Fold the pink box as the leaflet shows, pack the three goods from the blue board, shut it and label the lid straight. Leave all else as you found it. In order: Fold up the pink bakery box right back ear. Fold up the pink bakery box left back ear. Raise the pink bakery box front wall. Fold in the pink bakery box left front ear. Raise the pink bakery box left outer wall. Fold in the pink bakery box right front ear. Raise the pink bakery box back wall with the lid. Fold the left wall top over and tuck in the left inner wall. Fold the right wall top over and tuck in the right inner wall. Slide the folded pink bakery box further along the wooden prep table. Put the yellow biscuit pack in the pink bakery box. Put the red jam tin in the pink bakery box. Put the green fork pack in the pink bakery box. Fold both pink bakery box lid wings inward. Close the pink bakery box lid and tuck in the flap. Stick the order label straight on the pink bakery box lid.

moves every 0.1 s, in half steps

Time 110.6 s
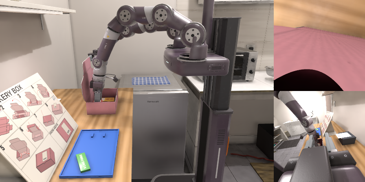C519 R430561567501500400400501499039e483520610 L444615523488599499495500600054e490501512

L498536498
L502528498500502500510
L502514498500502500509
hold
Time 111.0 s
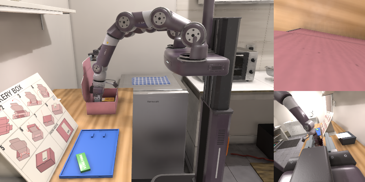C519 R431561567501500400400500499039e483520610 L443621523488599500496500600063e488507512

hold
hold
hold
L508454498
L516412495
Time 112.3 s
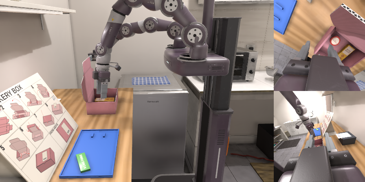C519 R431561567501500400400500499039e483520610 L453595501489599494450500587063e498480501

L509496420498444500500
L507498412500442500497
L506500402500444500500
L502502394498448500497
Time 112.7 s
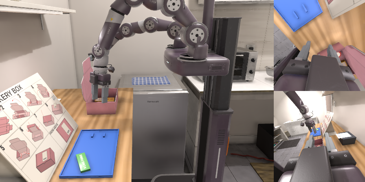C519 R431561567501500400400500499039e483520610 L454595483493599491420499560057e498480491

L498504390498454500500
L496506386498458500497
L496506388498460500500
L496506388498460500496
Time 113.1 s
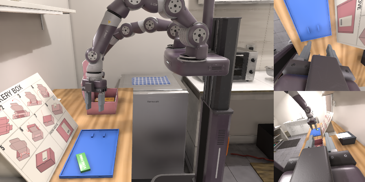C519 R431561567501500400400500499039e483520610 L453597460496599489406500533050e497484478

L496506388498460500500
L496508388498462500497
L496508386498462502500
L496508386498460502500
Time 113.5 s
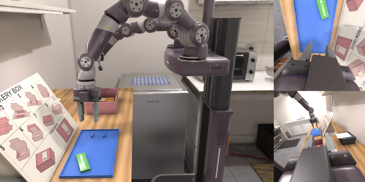C519 R431561567501500400400500499039e483520610 L452599437500599488400500505047e497491464

L496512390498458502500
L496520394498454500500
L498528410498454500500
L499532428498456500497
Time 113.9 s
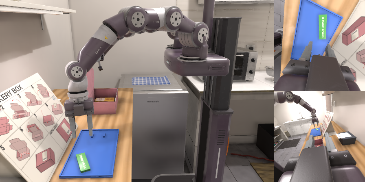C519 R431561567501500400400500499039e483520610 L450604416504599489404501473046e497504453

L498526448498466502500
L499518466498476502500
L501510484498488502500
hold
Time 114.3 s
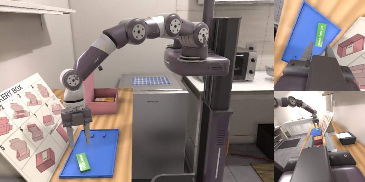C519 R431561567501500400400500499039e483520610 L450608410505599489409500459044e497514449

hold
hold
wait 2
L502498504
hold
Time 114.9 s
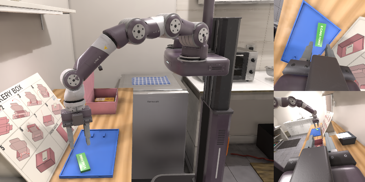C519 R431561567501500400400500499039e483520610 L450608410505599489409500459044e497514449

hold
hold
L502522502500498500504
L500546502500496500500e492548500
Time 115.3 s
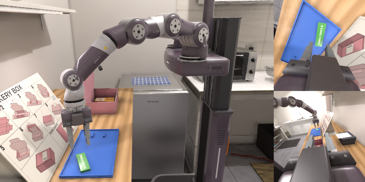C519 R431561567501500400400500499039e483520610 L450609410505599489409500459048e496515449

L500554504e490552498
L500544502
L502534502
L502524500
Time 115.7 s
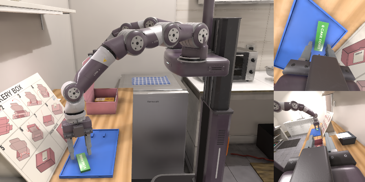C519 R431561567501500400400500499039e483520610 L449619411506599489409501458048e495524448

L502512502
hold
hold
L502498500500500500473
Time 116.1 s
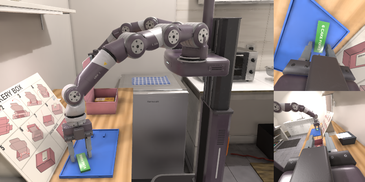C519 R431561567501500400400500499039e483520610 L449621411505599489409500458048e495526449

hold
hold
L504496502
hold
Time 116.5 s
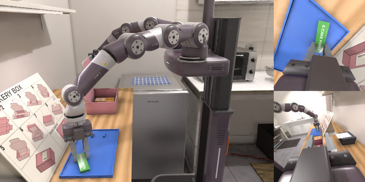C519 R431561567501500400400500499039e483520610 L449621411505599489409500458030e496526448

hold
hold
L502452506
L503412516500502502500
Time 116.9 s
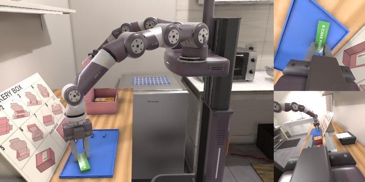C519 R431561567501500400400500499039e483520610 L449619411505599489409500458030e495523449

L506408550500506500500
L511436586500508498500
L510460608500510498500
L510474614502512498500
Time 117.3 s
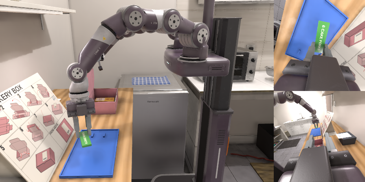C519 R431561567501500400400500499039e483520610 L450605422504599488408499462030e494501456

L509480616502512498500
L512480615502512500500
L511480617502512500500
L511480619502512498500
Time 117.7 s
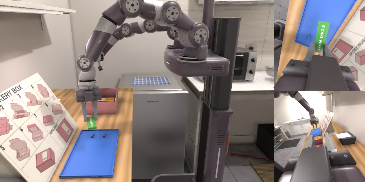C519 R431561567501500400400500499039e483520610 L452600449503599487404499471030e494490470

L511482617502512498500
L509484616502512500500
L511486619502512500500
L511488619502510498500
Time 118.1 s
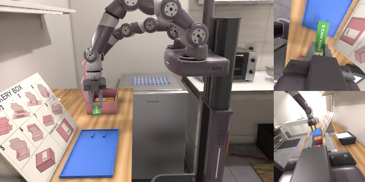C519 R431561567501500400400500499039e483520610 L453597473502599487402499480030e494484484

L511490617502510498500
L509494616502510500500
L511498617502510500500
L513500617502510500500
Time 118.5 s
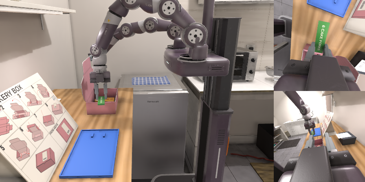C519 R431561567501500400400500499039e483520610 L455596497501599487401500487030e495482499

L511502617502508500500
L512506615502508500500
L512506607502508500500
L512506595502508500500
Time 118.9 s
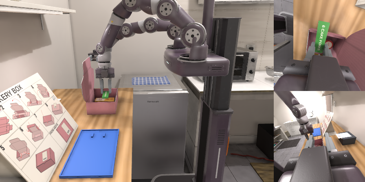C519 R431561567501500400400500499039e483520610 L457597520501599487400500493030e497484514

L509504574502506500500
L508502552
L503500528502502500500
hold
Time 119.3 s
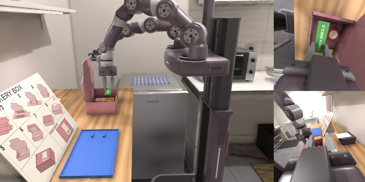C519 R431561567501500400400500499039e483520610 L458598532500599488400500495030e498487521

hold
hold
hold
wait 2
L504498496
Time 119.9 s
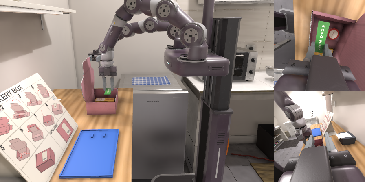C519 R431561567501500400400500499039e483520610 L458598532500599488400500496030e498487521

hold
hold
hold
L502534498
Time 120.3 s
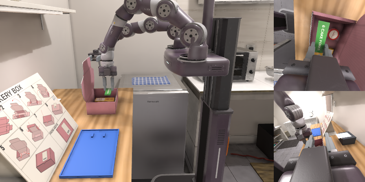C519 R431561567501500400400500499039e483520610 L459598532501599488400500496030e498487521

L502568498
L502580498
L500570498
L502558498
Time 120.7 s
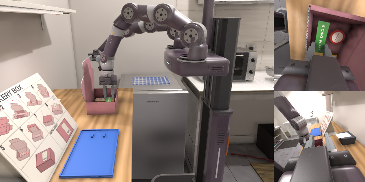C519 R431561567501500400400501499039e483520610 L458612532501599488400501495030e494498523

L504548498
L504538498
L502528498500500502510
L502514498500500500509
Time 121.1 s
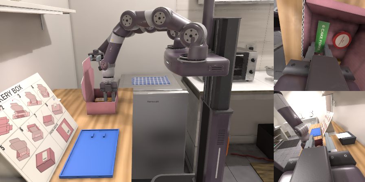C519 R431561567501500400400500499039e483520610 L459621532501599488400500496041e493505523

hold
hold
L502498498
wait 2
L502452496500504502500
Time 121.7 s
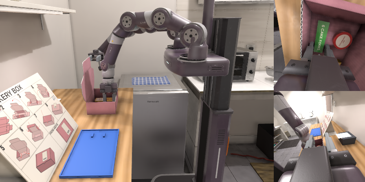C519 R431561567501500400400500499039e483520610 L459621532501599488400501496039e492506523

L502406492498510502500
L502382488494520500500
L503390480492528500500
L497418472510536508500
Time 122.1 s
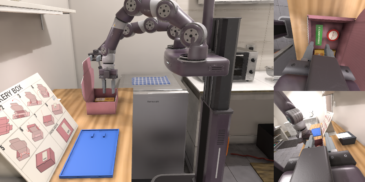C519 R431561567501500400400500499039e483520610 L458599530497599486401498512039e498489521

L495454464531542517500
L494472460531542523500
L491476462515536531500
L493480466501532532500
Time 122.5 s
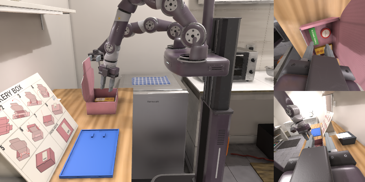C519 R431561567501500400400500499039e483520610 L456594522477597505410477537039e502477510

L497482476499528530500
L500488490499516518500
hold
Le514510497
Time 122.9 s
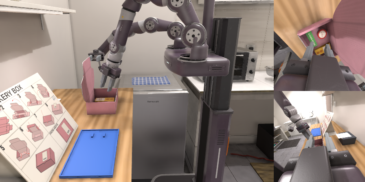C519 R431561567501500400400500499039e483520610 L456592520468594508417468546039e506476507

hold
hold
hold
hold
hold
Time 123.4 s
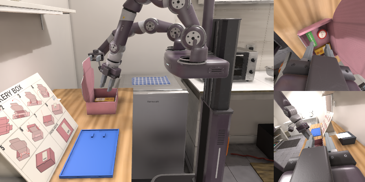C519 R431561567501500400400500499039e483520610 L456592520468594507417468546039e508477506

hold
L502496496500502502500
L499486482495518522500
L495476470490536544500
L499474470488536548500
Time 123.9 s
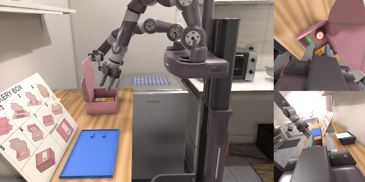C519 R430561567501500400400501499039e483520610 L454589518457590510428459556039e517479503

L503482470484526539500
L499486476485518527500e508498492
L495488480487516524500
L497490484489514522500
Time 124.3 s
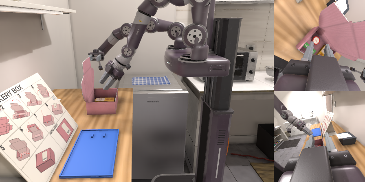C519 R431561567501500400400500499039e483520610 L454586513438578511449450570039e525481499

L499484478485518531500e502504492
L499470468474522543500
L499464462468524551500
L498466460464520551500
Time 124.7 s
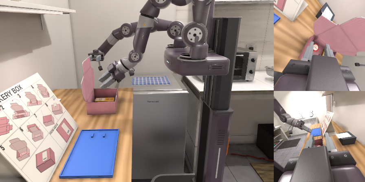C519 R431561567501500400400500499039e483520610 L453581507421560510475452584039e527483497

L491466464466528539500
L483470467471540521500
L481474467474552509500
L483476465474556505500
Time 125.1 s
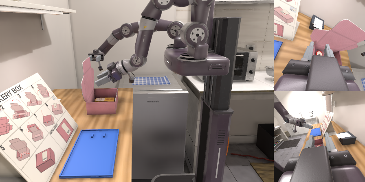C519 R431561567501500400400500499039e483520610 L450575500415547522508470595039e526484489

L485476465474554505500
L485478465472554505500
L485480467472556503500
L483480467474556503500
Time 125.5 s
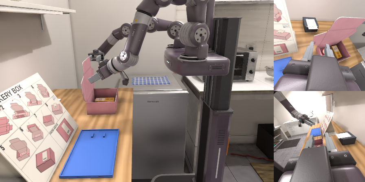C519 R431561567501500400400500499039e483520610 L446570493426551545546489588039e522481478

L481486473478556503500
L481494479482558501500
L478506487484560499500
L476514495488562498500
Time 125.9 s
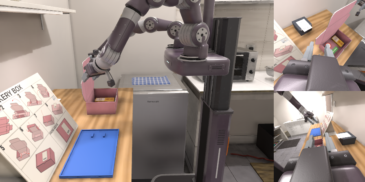C519 R431561567501500400400500499039e483520610 L441569489449557564578500563039e513484470

R502498490 L474518499492560498500
R501498476 L476520499492562498500
R501498468 L478524503492558496500
R503496466500500500497 L477532513490556496497
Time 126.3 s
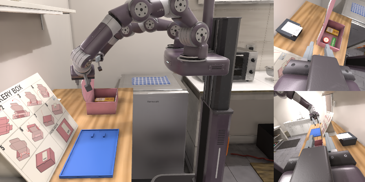C519 R430561563501500400400501499039e483519608 L436573489482562576597501523039e499498465

R503496472 L483540531488540498500
R503498478 L492544552486520499500
R503498482500498502500 L500538556488504500500
R505496486500498502490 L502526546492500502490
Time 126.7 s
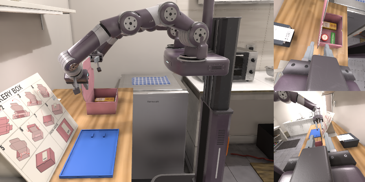C519 R430561557501500400400500499036e482518605 L433582497498569572600499504036e492507471

R504496490 L503516528496496502500
R502498494500500500484 L504508510498492500483
L504500500500490500500
R502498498 L506498498500490500500
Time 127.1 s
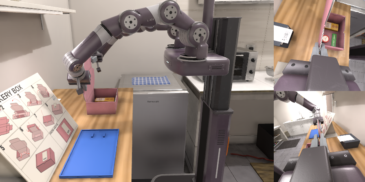C519 R430561556502500400400500498009e482518604 L433585500494570571600500508009e492506473

Le500484500
L506498500500496500500
L504498500
hold
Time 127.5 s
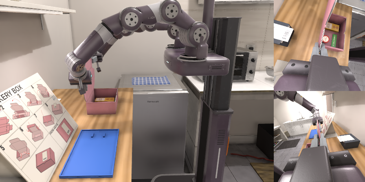C519 R430561556502500400400500498009e482518604 L434584500492570570599500512009e493504473

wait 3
L502496502
hold
L502498502
hold
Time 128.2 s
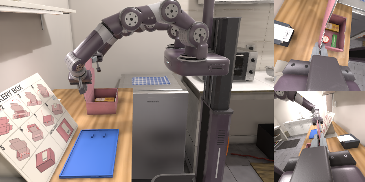C519 R430561556502500400400500498009e482518604 L433584501492571570599500511009e493503473

hold
R512500500499500524500
R518502501498500550500
R522502501498500562500
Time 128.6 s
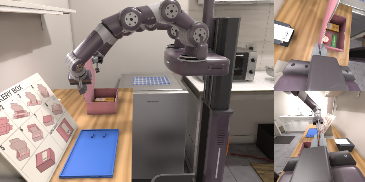C519 R432561556502499400401483498009e483517604 L433584501492570570599500511009e493504473

R522504501498500562500
R520506501498500562500
R520510501498500562497
R518512501498500562507
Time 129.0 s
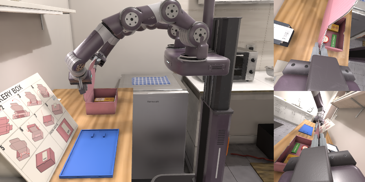C519 R436563556502498400418442499008e484517605 L434584501492570570599500511009e493504473

R514512501497500564500
R512516500497502564500
R512518500497502564500
R510520500497502564500
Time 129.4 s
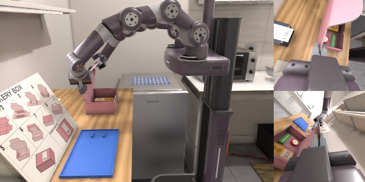C519 R438566556504496400457410502010e484520605 L433584501492570570599500511009e493504473

R508520500500500562500
R506522500500500562500
R504522500498500562500
R502522500498502562500
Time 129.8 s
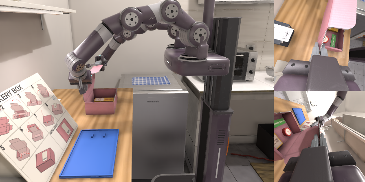C519 R439570556506496400501400504009e485524604 L433584501492570570599500511009e493504473

R500520500498502562500
R498520500500502562500
R496520500499502564500
R494518500498500562500
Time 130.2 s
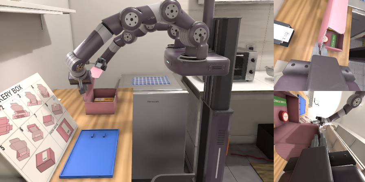C519 R438573556507497400544411506009e486530604 L433584501492570570599500511009e493504473

R492518500498500562500
R490518500498502562500
R490516500498502558500
R494510500499502538500
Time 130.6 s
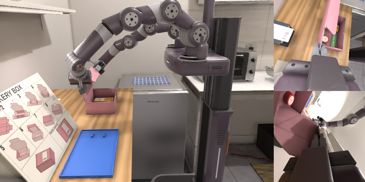C519 R436576556508497400574433508008e487538603 L433584501492571570599500512009e493504473

R500504500502500510503
R506494500503500476500
R512486500504500448503
R514482501503500434500
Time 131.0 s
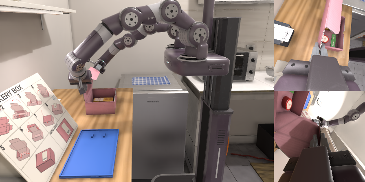C519 R437575556507497400561421507015e486536604 L433584501492571570599500511009e493504473

R514482501503500432503
R512480500503500434500
R510478500505500434504
R506478506505498432500
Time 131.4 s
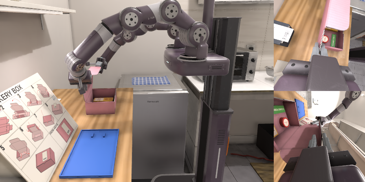C519 R439571556505497400517402504022e486528604 L433584501492570571599500511009e493504473

R504478512503498434505
R501476520503498434500
R499478526503500434506
R496478540503500434500
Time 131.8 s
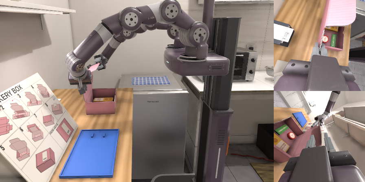C519 R438567561504497400469405502033e485523607 L433584501492570570599500511009e493504473

R494482552505500434500
R490490550512504436500
R488500542522510441503
R487506532532514443500
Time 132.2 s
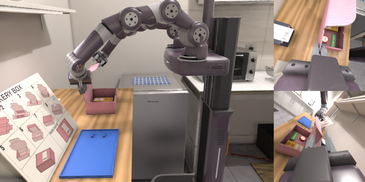C519 R436566571499507400431428496036e486518612 L433584501492571570599500511009e493504473

R487512528536514445500
R487514526538514445500
R487514526538516447500
R489512526538516447500
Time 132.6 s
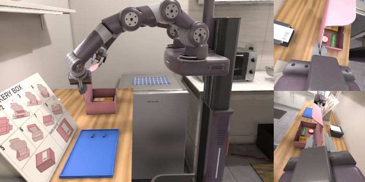C519 R432569577496535406408462490036e487509614 L433584501492571570599500511009e493504473

R491514524538514447503
R491522516540514448500
R492534500542514454500
R495546472537510473500
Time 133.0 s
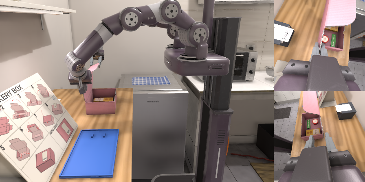C519 R430575579503560420400498494039e485505610 L433584501492571570599500512009e493504473

R498554450530504491496
R500548448522500499500
R501532462514500501500
R503516480508500502500
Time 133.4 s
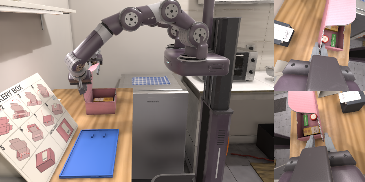C519 R430585569504570429400501495035e484504602 L433584500492570570599500511009e493503473

hold
hold
hold
R490498498500498500476 L498498502500506500503
